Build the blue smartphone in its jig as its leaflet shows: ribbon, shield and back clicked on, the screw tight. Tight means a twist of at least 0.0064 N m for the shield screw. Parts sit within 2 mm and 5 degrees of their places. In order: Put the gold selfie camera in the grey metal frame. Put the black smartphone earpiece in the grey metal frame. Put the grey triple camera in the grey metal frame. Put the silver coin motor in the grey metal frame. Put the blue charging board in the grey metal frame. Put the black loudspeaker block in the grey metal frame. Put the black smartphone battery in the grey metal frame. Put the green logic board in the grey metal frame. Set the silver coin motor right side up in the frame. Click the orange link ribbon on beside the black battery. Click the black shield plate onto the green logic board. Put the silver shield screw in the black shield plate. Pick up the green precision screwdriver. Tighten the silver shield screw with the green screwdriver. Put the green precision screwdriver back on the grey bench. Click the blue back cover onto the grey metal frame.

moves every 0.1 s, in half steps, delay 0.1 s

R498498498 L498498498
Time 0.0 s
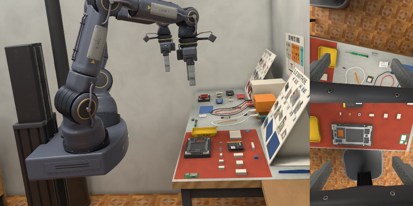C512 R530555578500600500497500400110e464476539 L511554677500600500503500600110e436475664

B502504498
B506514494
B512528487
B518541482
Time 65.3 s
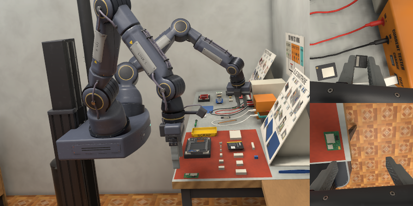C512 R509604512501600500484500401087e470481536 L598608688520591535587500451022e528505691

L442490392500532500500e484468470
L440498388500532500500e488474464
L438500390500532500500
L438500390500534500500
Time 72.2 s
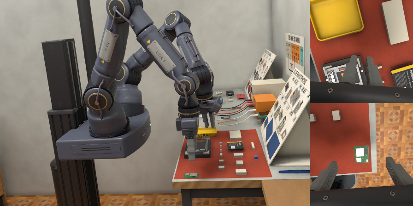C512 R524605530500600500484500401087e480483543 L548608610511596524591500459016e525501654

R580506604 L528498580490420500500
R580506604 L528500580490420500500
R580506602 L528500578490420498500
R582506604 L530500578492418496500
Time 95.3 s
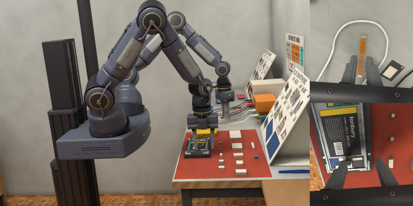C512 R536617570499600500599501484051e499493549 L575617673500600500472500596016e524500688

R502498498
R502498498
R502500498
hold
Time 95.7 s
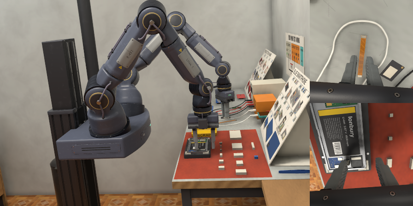C512 R537616570499600500599501484051e499493549 L575617673500600500472500596016e524500688

R500500500
R500500500
hold
R502500500
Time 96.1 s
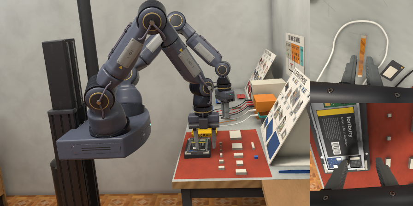C512 R537616570499600500599501484051e499493549 L575617673500600500472500596016e524500688

hold
hold
R500500498
hold
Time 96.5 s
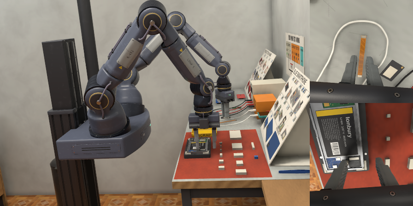C512 R538616570499600500599501484051e499493549 L575617673500600500472500596016e524500688

hold
hold
R500500500
hold
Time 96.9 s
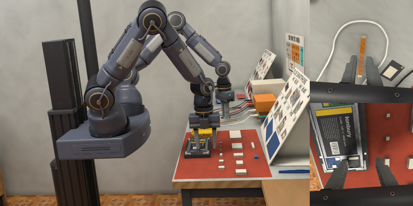C512 R538616570499600500599501484051e499493549 L575617673500600500472500596016e524500688

R502500498
hold
hold
R498498500
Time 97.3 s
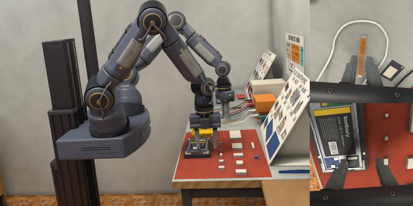C512 R538616570499600500599501484050e499493549 L575617673500600500472500596016e524500688

R498496500
R498494500
R494494500
R490498502
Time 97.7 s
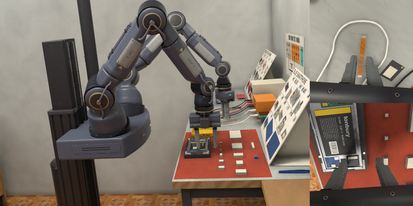C512 R538615570500600500599500484050e499492548 L575617673500600500472500596016e524500688

R488500502
R490500502
R492500500
hold
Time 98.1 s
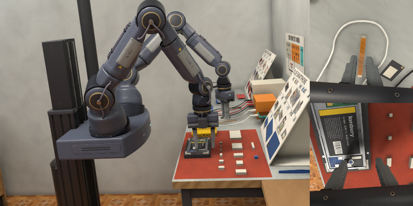C512 R536616570500600500599500484050e498492549 L575617673500600500472500596016e524500688

hold
hold
R492498502500500500465
R486498502
R484500502
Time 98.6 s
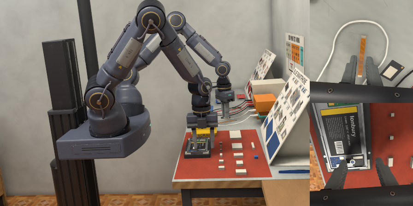C512 R535616570500600500599500484050e498491549 L575617673500600500472500596016e524500688

R484500502
R484500504
R484500504
R488500502500498500500
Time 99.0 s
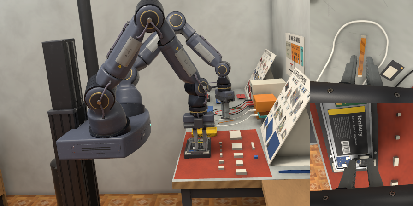C512 R533616571500600500599500484016e497491549 L575617673500600500472500596016e524500688

hold
hold
R498506498
R498512498
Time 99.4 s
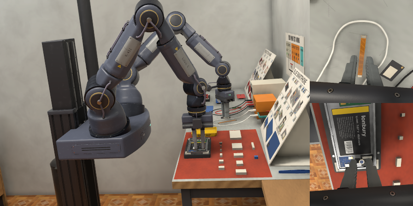C512 R532616571500600500599500485015e497491550 L575617673500600500472500596016e524500688

R498510500
hold
hold
hold
hold
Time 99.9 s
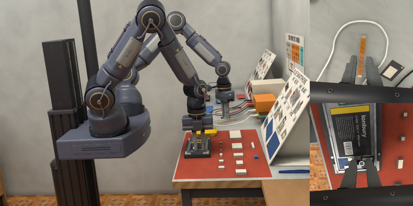C512 R532618571500600500599500485015e498491550 L575617673500600500472500596016e524500688

hold
R500500500
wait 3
R498498500500500500497
R498498500500500500496
hold
hold
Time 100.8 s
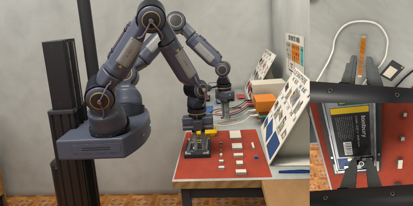C512 R532618571499600500599501485011e498492550 L575617673500600500472500596016e524500688

R498498500500500500497
hold
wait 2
R498496498
R498488498500500498496
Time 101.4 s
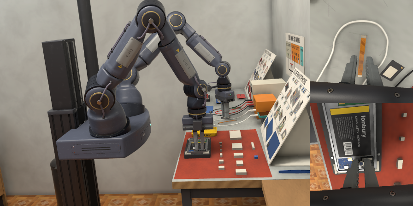C512 R532618571499600500599501485009e498492550 L575617673500600500472500596016e524500688

R498478500
R498470502
R498474500500500500509
hold
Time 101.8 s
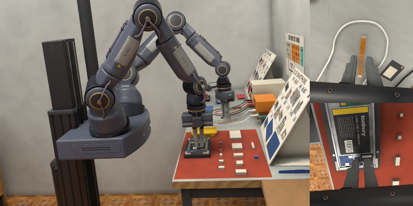C512 R532614571500600500599500485009e495489549 L575617673500600500472500596016e524500688

hold
hold
hold
hold
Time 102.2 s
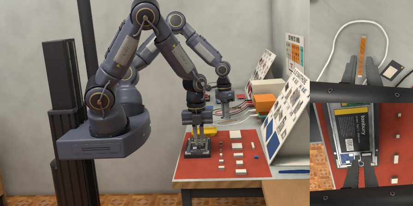C512 R532612571500600500599500485009e494489549 L575617673500600500472500596016e524500688

hold
R494508500
R490516502
R488520502500500500509
R488518500
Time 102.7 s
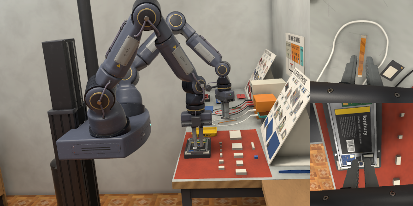C512 R531615571500600500599500485009e495489549 L575617673500600500472500596016e524500688

R492512500
hold
hold
R498498500
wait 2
R498504500
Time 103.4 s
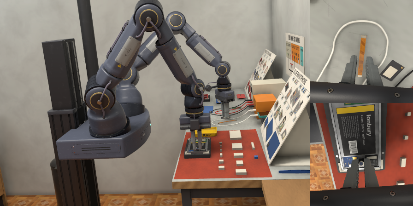C512 R530617571500600500599500485009e496490550 L575617673500600500472500596016e524500688

R500508500
R500506500
hold
R498500500
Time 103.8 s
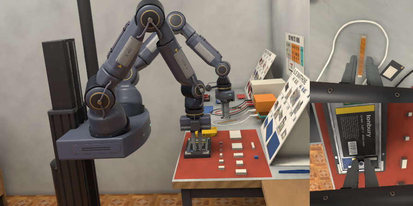C512 R530618571500600500599500485009e498491551 L575617673500600500472500596016e524500688

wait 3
R498498500500502500514
R498498500500502500504
hold
hold
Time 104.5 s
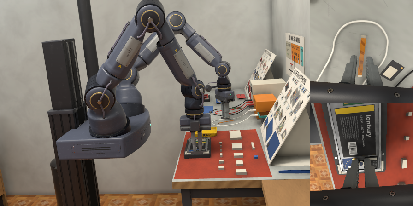C512 R530618572500600500599500484009e498491551 L575617673500600500472500596016e524500688

hold
hold
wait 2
R498490500
R498478496
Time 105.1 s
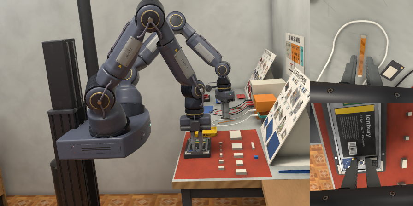C512 R530618572500600500599500484013e498491551 L575617673500600500472500596016e524500688

R492466484502506500500
R484460466502516500500
R472464430500534500500
R458472398500550500500
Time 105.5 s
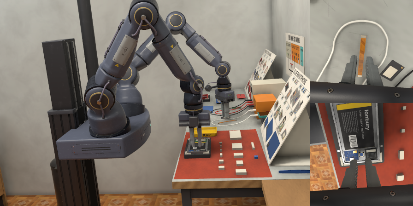C512 R528611567500600501597500476013e488486545 L575617673500600500472500596016e524500688

R452478380500558500500
R450480378500558500500
R452482378500558500500
R454482386500556500500
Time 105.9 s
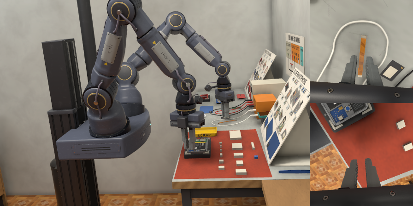C512 R520607546500600501583500444013e477483539 L575617673500600500472500596016e524500688

R464486410498544502500
R472488432498532502500
R486494466498516500500
hold
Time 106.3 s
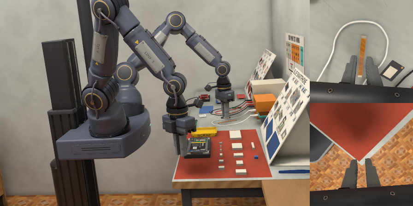C512 R512604525500600500559500419013e467481535 L575617673500600500472500596016e524500688

hold
R498498502500500500500
R498498500
hold
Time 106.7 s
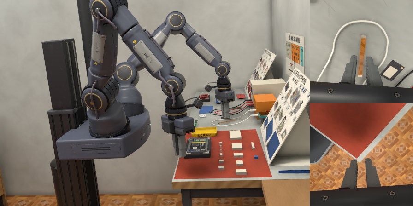C512 R512604525500600500558500419013e467481535 L575617673500600500472500596016e524500688

hold
hold
R500500502
R500500504 L498498502
hold
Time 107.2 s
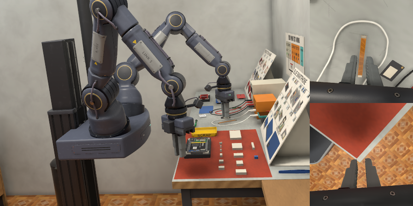C512 R512604525500600500558500419013e467481535 L575617673500600500472500596016e524500688

hold
hold
L498510502
L496520502500500498500
L496526502
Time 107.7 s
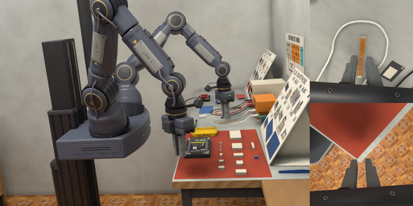C512 R512604525500600500558500419013e467481535 L575619673500600500472500596016e525501688

L496524500
L498518500
L500512500
hold
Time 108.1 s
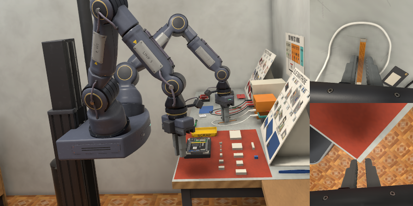C512 R512604525500600500558500419013e467481535 L575623673500600500472500596016e527503687

L498502502
hold
L498498500500500500497
L498498500
hold
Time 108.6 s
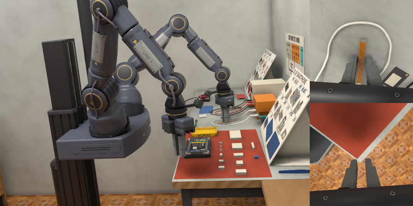C512 R512604525500600500558500419013e467481535 L575623673500600500472500596016e527504687

hold
L498498500500500500497
hold
L498498500500500500497
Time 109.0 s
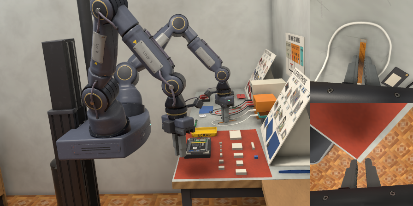C512 R512604525500600500558500419013e467481535 L575623673500600500472500596010e527503687

hold
L500494500
L500486500
L498478500
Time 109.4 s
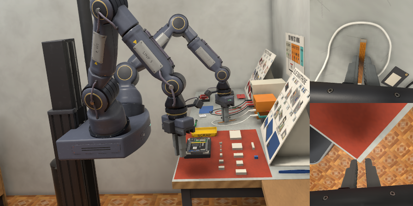C512 R512604525500600500558500419013e467481535 L575623673500600500472500596009e527503687

L498472500
L498474500
hold
hold
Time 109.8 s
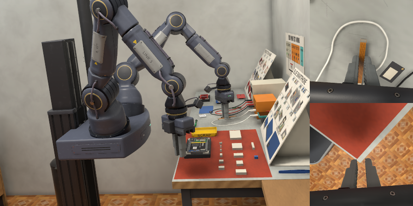C512 R512604525500600500558500419013e467481535 L575618673500600500472500596009e525500687

hold
L498474500500502500500
L494452492500506500500
L478450460500526500500
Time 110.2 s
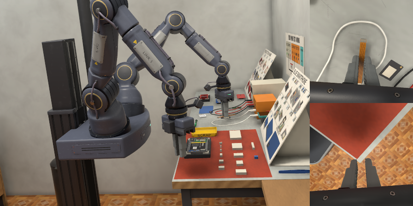C512 R512604525500600500558500419013e467481535 L575613672500600500474500596009e522498688

L458466426500550500500
L448484404500566500500
L442494394500572500500
L440498390500574500500
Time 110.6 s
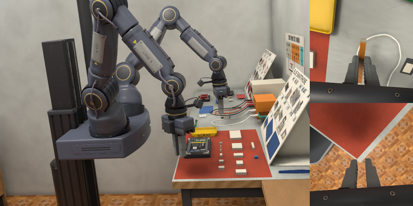C512 R512604525500600500558500419013e467481535 L565609654500600500516500599009e519493682

L440500392500572500500
L442500394500572500500
L440500392500572502500
L442498392500572502500
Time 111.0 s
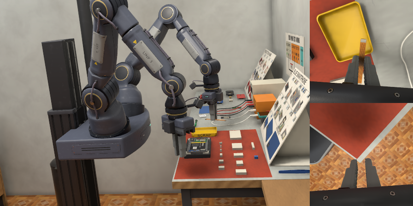C512 R512604525500600500558500419013e467481535 L555609635501600500558500581009e519492676

L440498392500574500500e514514452
L442498394498572500500
L440500392498574500500
L442500394500572500500
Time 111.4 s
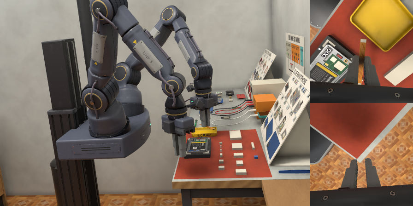C512 R512604525500600500558500419013e467481535 L541609610500600500594500535009e522496662

L442500394500572500500
L448512406500564500500
L456526422498554500500
L474536456498532500500
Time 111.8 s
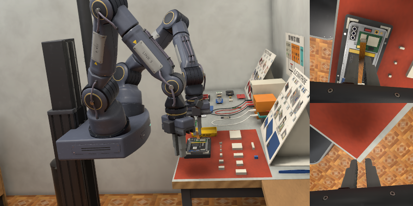C512 R512604525500600500558500419013e467481535 L531611591500600501600500493009e523500651

R498498502 L490536484
L498524500
hold
hold
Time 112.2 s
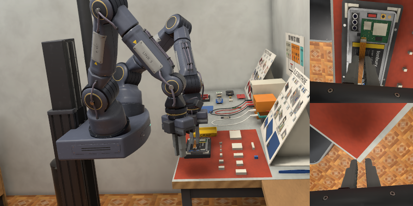C512 R512604525500600500558500419013e467481535 L529617587500600500599500484009e525505645

hold
hold
hold
L500498504
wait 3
